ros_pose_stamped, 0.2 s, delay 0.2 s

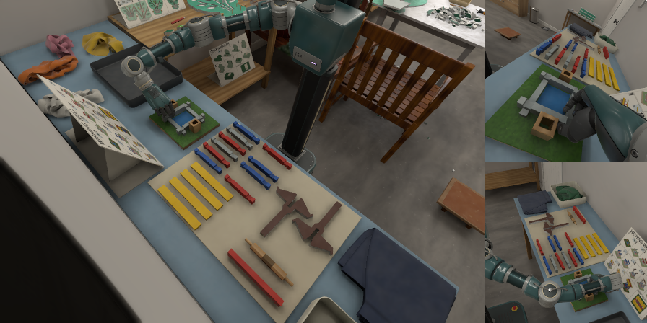R 575 -301 52, -21 3 -98, 5 100 2, 13, tips 15 27 124, 15 66 126, 7 44 74, -9 41 66, -21 39 59. Base. Camera 958 439 835, -44 -36 -82, -70 72 6
pose: {position: {x: 0.5754, y: -0.3012, z: 0.0517}, orientation: {x: -0.025, y: -0.994, z: -0.011, w: 0.107}}
gripper: {position: 0.0130}
thumb: {thumb_x: 0.0150, thumb_y: 0.0271, thumb_z: 0.1243}
index: {index_x: 0.0152, index_y: 0.0662, index_z: 0.1259}
middle: {middle_x: 0.0065, middle_y: 0.0440, middle_z: 0.0738}
ring: {ring_x: -0.0095, ring_y: 0.0406, ring_z: 0.0658}
little: {little_x: -0.0213, little_y: 0.0390, little_z: 0.0593}
base: {forward: 0.0000, left: 0.0000, turn_left: 0.000}

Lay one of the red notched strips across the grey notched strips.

pose: {position: {x: 0.5721, y: -0.2943, z: 0.1571}, orientation: {x: -0.167, y: -0.980, z: -0.026, w: 0.105}}
gripper: {position: 0.0131}
thumb: {thumb_x: 0.0152, thumb_y: 0.0268, thumb_z: 0.1243}
index: {index_x: 0.0150, index_y: 0.0664, index_z: 0.1259}
middle: {middle_x: 0.0065, middle_y: 0.0440, middle_z: 0.0739}
little: {little_x: -0.0211, little_y: 0.0391, little_z: 0.0594}
